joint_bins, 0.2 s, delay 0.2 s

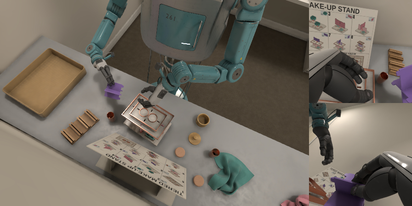R joints -18 26 5 92 141 -52 -110, 377 -242 207, 59 65 -48, 43 25 87, 0, tips 16 41 125, 25 54 125, 9 53 126. L joints 27 12 -48 107 25 -72 83, 410 -66 242, -16 -71 -68, -94 -10 33, 24, tips 15 -27 125, 23 -66 126, 6 -66 125. Torso joints 471. Base. Camera 798 73 1009, -43 -9 -90, -31 95 6

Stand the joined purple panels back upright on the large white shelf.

122 113 134 140 128 136 149 0 128 128 128 128 128 128 128 128 128 117 126 135 132 131 134 143 64 128 128 128 128 128 128 128 128 128 128 128 128 128
